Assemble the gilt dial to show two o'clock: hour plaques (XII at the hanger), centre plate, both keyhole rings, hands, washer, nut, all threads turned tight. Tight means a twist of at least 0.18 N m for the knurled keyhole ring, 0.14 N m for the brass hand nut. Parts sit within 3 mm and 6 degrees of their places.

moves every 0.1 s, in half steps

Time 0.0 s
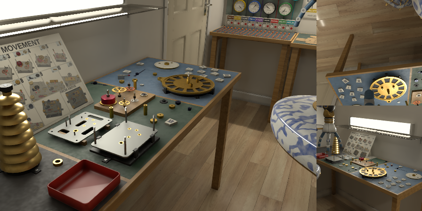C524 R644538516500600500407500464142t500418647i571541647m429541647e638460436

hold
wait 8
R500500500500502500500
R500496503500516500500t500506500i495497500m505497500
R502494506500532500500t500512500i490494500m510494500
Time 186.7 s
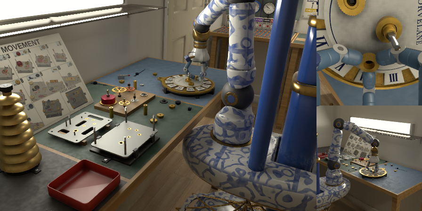C524 R545609568500600500470500595020t500482632i516509632m485509631e564510498

R500508500
hold
R500502500
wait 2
R500502500498534501500
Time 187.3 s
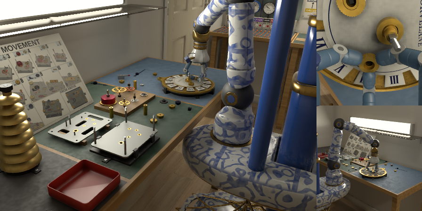C524 R545610568500600500470500595020t500482632i516509632m485509632e564510498

R500502500498570501500
R500502500500582500500
R500502500500582500500
R498502501500582500500
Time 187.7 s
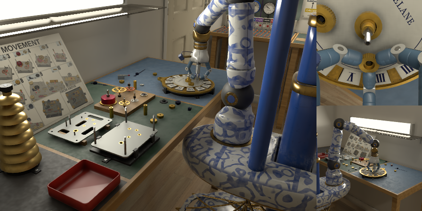C524 R545610568499600500527500596020t500482632i516509632m485509631e564510498

R497502500500576500500
R497498500500546500500
R500494500500516500500
R500494500500504500500
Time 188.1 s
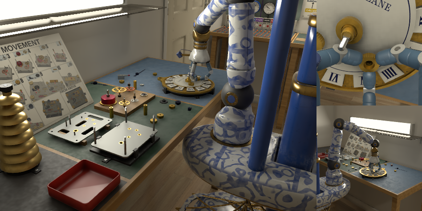C524 R545610568500600500559500581020t500482632i516509632m484509632e564510498

hold
hold
R500490500504460499500t500503499i496497498m504498498
R498484501510418497500t500500499i499500500m501500500
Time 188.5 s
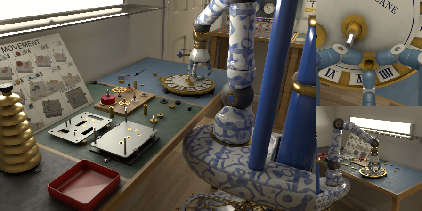C524 R545608568500600502541498591020t500481633i515509632m484509632e565510497

R499482508516406496500t500499500i501500500m500501500
R497490517519412496500t500498500i503501500m499501500
R495502514513448498500t500499499i504502500m497501500
R491512509506484498500m497501500
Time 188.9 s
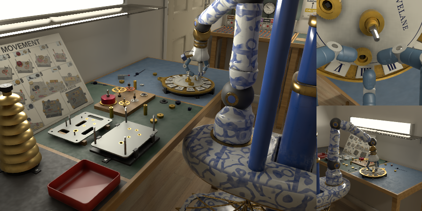C524 R544607570498599513491487599028t500474634i518510632m483510632e569509493

R485512513t500504498
R481508518t500505498
R487506527t500508497
R499504530t500509497
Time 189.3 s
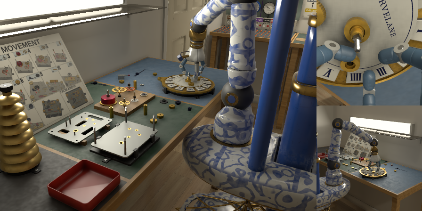C524 R540608573499599513490487599030t500474633i519510632m481510632e566509496

R513504528t500510497
R522504521t500508497
R528506512t500503500
R525506504
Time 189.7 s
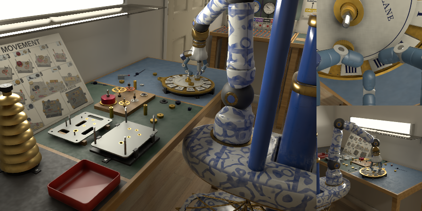C524 R544608577499599513490487599024t500484629i519510632m481510632e564510498

R523504494t500498502
R518504484t500496503
R512504479t500495503
R504504478t500494504
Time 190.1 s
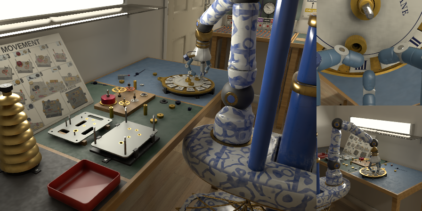C524 R547608574499599513490487599024t500484629i519510632m481510632e567509496

R492504479t500493504
R484506482t500492505
R480506490t500491505
R477506499t500491505
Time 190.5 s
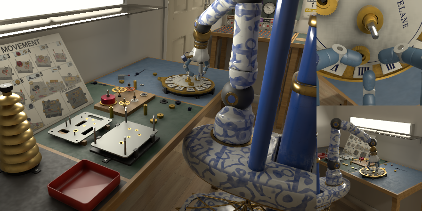C524 R544608571499599513490487599026t500480630i519510632m481510632e569509494

R479508508t500491505
R483508514t500492505
R490508520t500492506
R499510523
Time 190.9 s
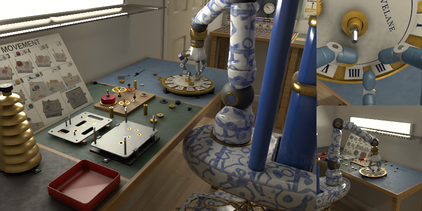C524 R541607574499599513490487599029t500476631i519510632m481510632e565510497

R510510520t500495505
R518512514t500497505
R525512507t500497505
R524512500
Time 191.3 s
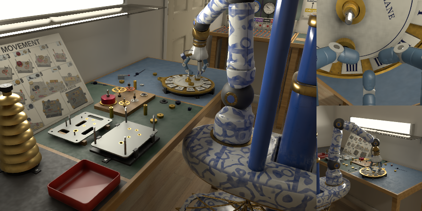C524 R544607577499599512490488599028t500478632i519510632m481510632e564510498

R520510490t500496505
R517510483t500495506
R509510479
R499510478t500492506
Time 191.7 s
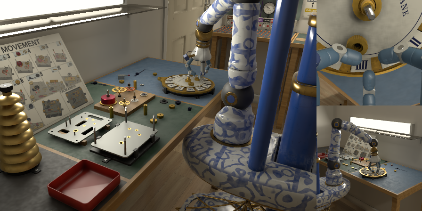C524 R547607573499599513490487599025t500481631i519510632m481510632e568509495

R488510479
R479510485t500490506
R476510495t500490506
R475510503t500490506
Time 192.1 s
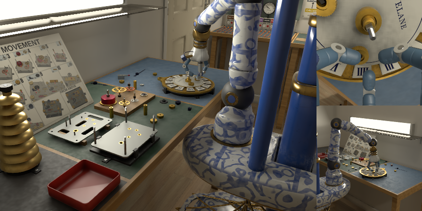C524 R543607571499599513490487599027t500479632i519510632m481510632e568509494

R481510511t500490506
R487512519
R496512522
R504512522
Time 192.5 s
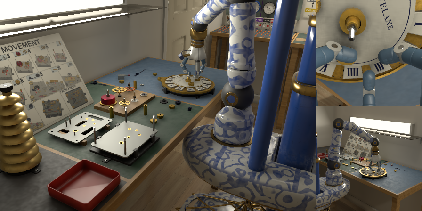C524 R541607575499599512490488599030t500475633i519510632m481510632e565510497

R514514517t500495505
R523514511t500496505
R526514501t500496505
R523512494t500496505
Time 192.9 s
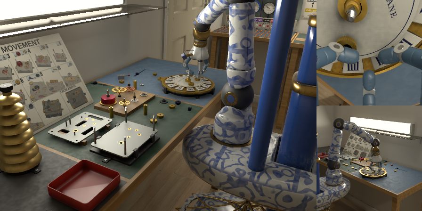C524 R545607576499599512490488599028t500478632i519510632m481510632e564510498

R517512486
R512512479
R504510478
R494510477t500491506
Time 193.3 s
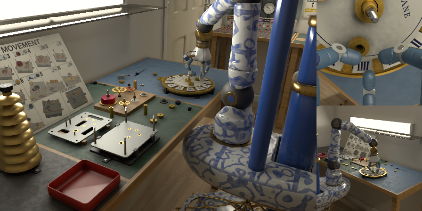C524 R547607573499599513490487599026t500480632i519510632m481510632e568509495

R484510484
R479510491t500490506
R476512500
R477512509t500491505
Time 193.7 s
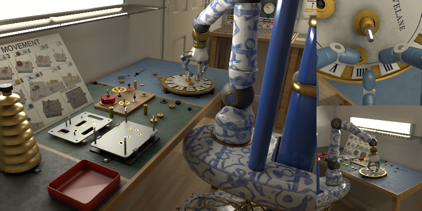C524 R543607572499599513490487599027t500478632i519510632m481510632e568509495

R483512517t500491505
R492512520t500492505
R501512522
R510514520
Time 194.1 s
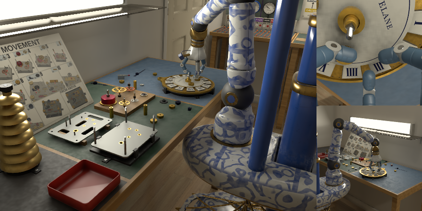C524 R541607575499599512490488599030t500474633i519510632m481510632e564510498

R519514513t500497505
R525512507t500497505
R525512497t500497505
R521512488
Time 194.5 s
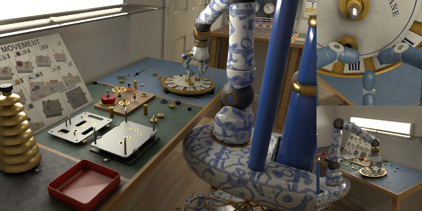C524 R546607576499599512490487599027t500478632i519510632m481510632e565510498

R514512482
R506512478
R496510478
R488510479t500491506
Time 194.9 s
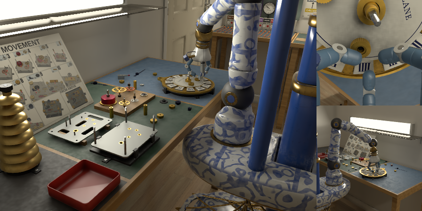C524 R546608572499599513490487599026t500481632i519510632m481510632e568509495

R479510488t500490505
R475510496
R477510506t500490505
R482510513
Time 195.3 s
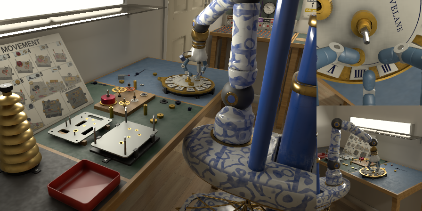C524 R542608572499599513490487599028t500477632i519510632m481510632e567509495

R488512518
R496510522
R506506523t500496505
R514504517500500500500t500499504
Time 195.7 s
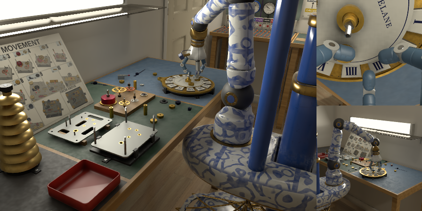C524 R542607576499599512490488599032t500472634i519510632m481510632e564510498

R516504496497492500500t500501502
R512504472493484497500t500502501
R508504460490482497500t500501501
R505506462488482497500t500502499
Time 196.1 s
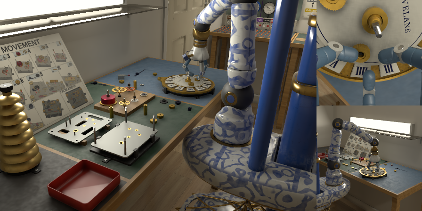C524 R544607570499600506478494597029t500476635i519510632m481510632e566510496

R504514478489484498500t500501499
R501520494492488499500t500501499
R500514500494492499500t500501498m500501500
Rm499501500
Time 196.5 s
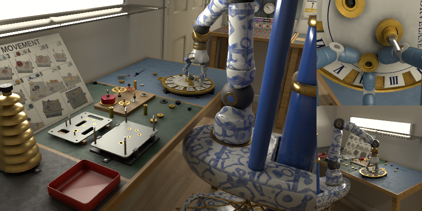C524 R545610568500600500469500595028t500477633i519510632m481511632e564510498

hold
hold
Rt500505500i496498500m504498500
hold
Rt500504500m504497500
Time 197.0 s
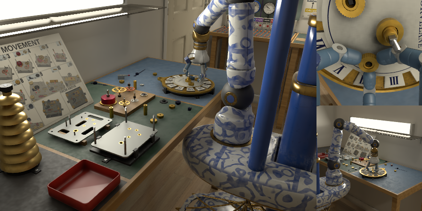C524 R545610568500600500470500595022t500481633i517509632m483510633e564510498

Rt500499500i500501500m500499500
Rt500505496i492496495m508495494
Rt500512492i485491489m516491488
Ri485491489m516491488
Ri487492491m514492490
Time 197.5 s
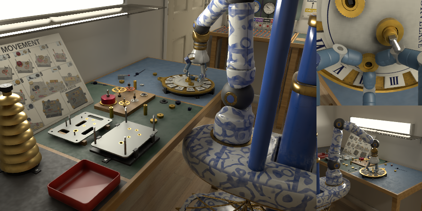C524 R545610568500600500470500595020t500481632i515508631m484509632e564510498

R500498500500508500500i485491489m515491489
R500498500500524500500t500513492i483490487m517490487
R500500500500532500500t500514491i482490486m518489486
R500500500500534500500
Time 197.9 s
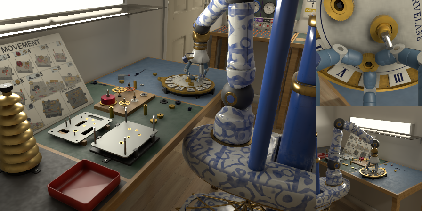C524 R545610568500600500487500599020t500482632i516508631m485510632e564510498

R499498498500536500500t500515490i480490484m518488484
R499498498500536500500
R500500500500536500500
R498498501500536500500
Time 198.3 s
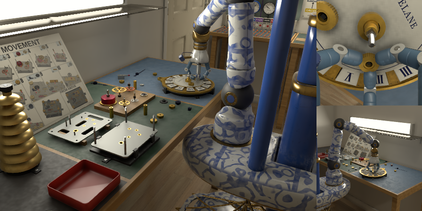C524 R545610568500600500515500599020t500482632i516508631m485510632e564510498

R498498501500536500500
R497498500500536500500
R497498500500530500500
R498500501500520500500
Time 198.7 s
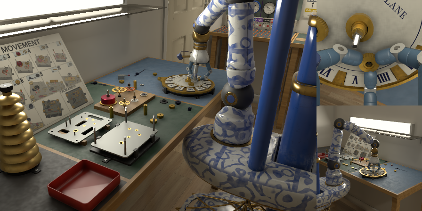C524 R545610568500600500538500593020t500482632i516507631m486510632e564510498

R498500501500514500500
R500500500500496500500m517486484
hold
hold
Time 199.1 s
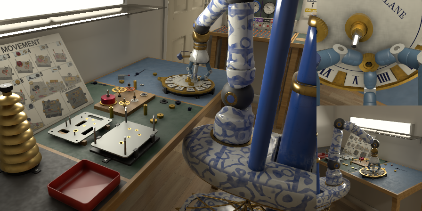C524 R545610568500600500537500593020t500482632i516508631m485510632e564510498

hold
hold
R500500500500510500500
R500500500500518500500
hold
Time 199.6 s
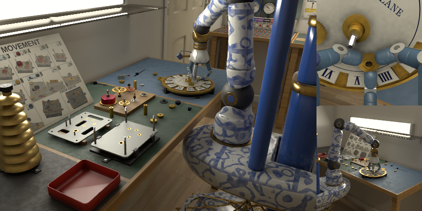C524 R545610568500600500543500590020t500482632i516507631m486510632e563510499

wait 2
Rt500508495i488495493m509492493
R500500500500504500500t500499500i499500500m501500500
Ri501500500m499500500
Rt500498500i501501500m498501500
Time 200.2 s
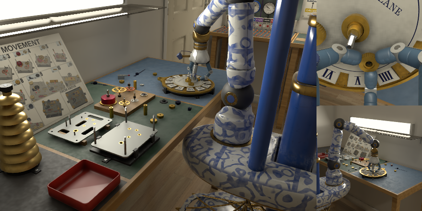C524 R545610568500600500545500589022t500480632i518507632m485511632e564510498

Rt500498500i501501500m498501500
Rt500497500i502502500m498501500
Rm498501500
Rt500499500
hold
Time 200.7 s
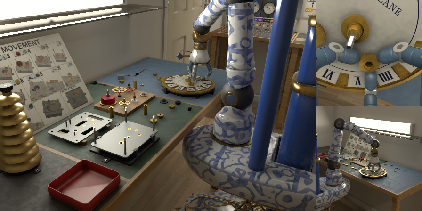C524 R545610568500600500545500589028t500477632i520509632m482513632e564510498

hold
R497490500500496500500
R496474498500488500500
R489458495501474502500i500501500m499499500
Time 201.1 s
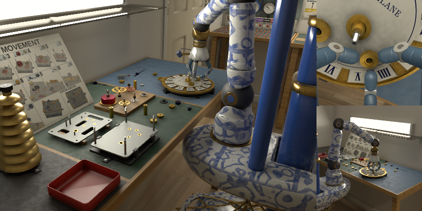C524 R544607568500600500539500592029t500477632i520509632m482513632e565510497

R480450492504456505500m498499500
R466450490504442505500i500502500
R450458489504434505500
R437468494506430505500
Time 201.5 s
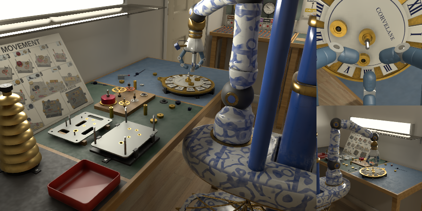C524 R535596566495600502494497600030t500477632i520511632m480512632e569509493

R429482497507430507500
R423494499509432506500
R417500501509436506500
R416506504511438505500
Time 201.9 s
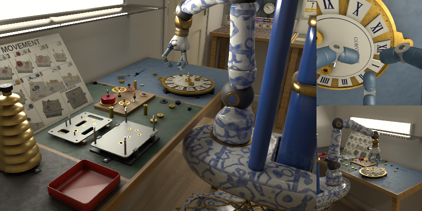C524 R517595566490599505446490583030t500477632i520511632m480512632e564509495

R415510505512440503500
R414514503512440503500
R412516504514440505500
R413518506515442507500
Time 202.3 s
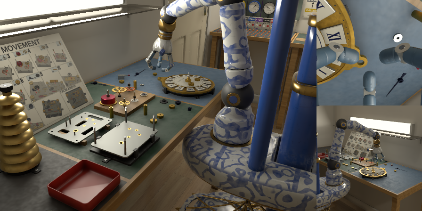C524 R497599567484598509414482548030t500477632i520512632m480512632e555511499

R416518506515444504500
R414518508517444503500
R411520507518444504500
R413522509520446503500
